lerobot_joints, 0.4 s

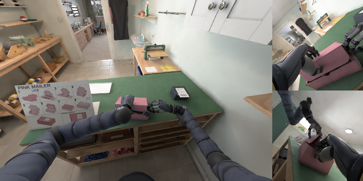R joints 20 27 -16 72 128 -77 -95, 511 -127 71, 12 86 -50, 8 49 87, 12, tips 15 33 125, 21 59 125, 3 62 126, -12 60 122, -27 63 109. L joints 49 23 -71 119 -1 -89 69, 519 6 128, 38 -4 -92, -92 11 -38, 43, tips 15 -18 124, 21 -75 125, 4 -77 125, -12 -74 121, -27 -76 109. Torso joints 736. Base. Head -3 42. Camera 130 -4 605, 75 -4 -67, -5 -100 0
{"right_j1.pos": 19.6, "right_j2.pos": 26.6, "right_j3.pos": -16.0, "right_j4.pos": 72.2, "right_j5.pos": 127.9, "right_j6.pos": -76.5, "right_j7.pos": -94.8, "right_grip.pos": 13, "right_thumb_x.pos": 14.9, "right_thumb_y.pos": 33.2, "right_thumb_z.pos": 124.6, "right_index_x.pos": 20.7, "right_index_y.pos": 58.8, "right_index_z.pos": 124.8, "right_middle_x.pos": 2.9, "right_middle_y.pos": 61.8, "right_middle_z.pos": 125.8, "right_ring_x.pos": -12.3, "right_ring_y.pos": 60.5, "right_ring_z.pos": 121.7, "right_little_x.pos": -27.1, "right_little_y.pos": 62.5, "right_little_z.pos": 109.3, "left_j1.pos": 49.1, "left_j2.pos": 23.0, "left_j3.pos": -71.3, "left_j4.pos": 119.1, "left_j5.pos": -0.7, "left_j6.pos": -88.8, "left_j7.pos": 69.3, "left_grip.pos": 45, "left_thumb_x.pos": 14.6, "left_thumb_y.pos": -18.4, "left_thumb_z.pos": 123.5, "left_index_x.pos": 21.2, "left_index_y.pos": -74.9, "left_index_z.pos": 125.0, "left_middle_x.pos": 4.3, "left_middle_y.pos": -77.3, "left_middle_z.pos": 125.0, "left_ring_x.pos": -12.5, "left_ring_y.pos": -73.6, "left_ring_z.pos": 121.4, "left_little_x.pos": -27.1, "left_little_y.pos": -76.2, "left_little_z.pos": 109.4, "t1.pos": 736.3, "forward.pos": 0.0, "left.pos": 0.0, "turn_left.pos": 0.0, "pan.pos": -3.0, "tilt.pos": 41.9}

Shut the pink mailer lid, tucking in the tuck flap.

{"right_j1.pos": 19.7, "right_j2.pos": 26.4, "right_j3.pos": -16.5, "right_j4.pos": 71.4, "right_j5.pos": 127.2, "right_j6.pos": -76.3, "right_j7.pos": -94.8, "right_grip.pos": 0, "right_thumb_x.pos": 14.8, "right_thumb_y.pos": 34.1, "right_thumb_z.pos": 124.6, "right_index_x.pos": 21.1, "right_index_y.pos": 60.8, "right_index_z.pos": 125.9, "right_middle_x.pos": 4.3, "right_middle_y.pos": 45.2, "right_middle_z.pos": 117.9, "right_ring_x.pos": -12.2, "right_ring_y.pos": 60.1, "right_ring_z.pos": 121.7, "right_little_x.pos": -27.1, "right_little_y.pos": 62.6, "right_little_z.pos": 109.3, "left_j1.pos": 49.0, "left_j2.pos": 23.1, "left_j3.pos": -71.3, "left_j4.pos": 118.5, "left_j5.pos": -1.1, "left_j6.pos": -88.0, "left_j7.pos": 69.5, "left_grip.pos": 41, "left_thumb_x.pos": 15.0, "left_thumb_y.pos": -22.1, "left_thumb_z.pos": 123.3, "left_index_x.pos": 21.2, "left_index_y.pos": -74.8, "left_index_z.pos": 125.0, "left_middle_x.pos": 4.2, "left_middle_y.pos": -77.7, "left_middle_z.pos": 125.0, "left_ring_x.pos": -12.5, "left_ring_y.pos": -73.8, "left_ring_z.pos": 121.4, "left_little_x.pos": -27.2, "left_little_y.pos": -76.1, "left_little_z.pos": 109.4, "t1.pos": 735.7, "forward.pos": 0.0, "left.pos": 0.0, "turn_left.pos": 0.0, "pan.pos": -3.0, "tilt.pos": 41.9}
